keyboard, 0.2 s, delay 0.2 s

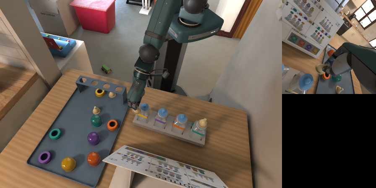R -12 628 402, -2 100 -2, -52 -3 -86, 0, tips 15 36 124, 17 54 125, 7 45 63. Base. Camera 812, 1 80 60, 100 -2 0

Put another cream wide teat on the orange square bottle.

> d46 r12 s4 q4
